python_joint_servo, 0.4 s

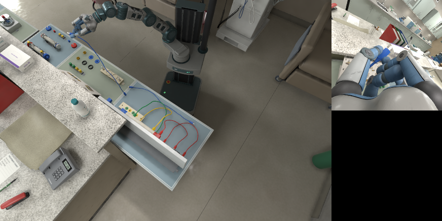R joints 123 -82 31 32 7 40 94, 444 -596 1394, 67 -70 -24, -74 -66 -12, 3, tips 0 -25 165, -17 0 125, 0 -3 144, 23 0 95. Torso joints 580. Base. Camera 1149 227 2247, -39 -14 -91, -29 96 -3
arm.servo_j([2.151, -1.439, 0.543, 0.564, 0.128, 0.704, 1.634])
arm.gripper.move(0.003)
arm.move_thumb(0.000, -0.025, 0.165)
arm.move_index(-0.017, 0.000, 0.125)
arm.move_middle(0.000, -0.003, 0.144)
arm.move_ring(0.023, 0.000, 0.095)
torso.move(0.580)
base.move(0.000, 0.000, 0.000)

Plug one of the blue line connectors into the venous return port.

arm.servo_j([2.092, -1.370, 0.526, 0.503, -0.111, 0.605, 1.660])
arm.gripper.move(0.000)
arm.move_thumb(0.000, 0.009, 0.149)
arm.move_index(-0.020, 0.000, 0.121)
arm.move_middle(0.000, -0.018, 0.131)
arm.move_ring(0.023, 0.000, 0.099)
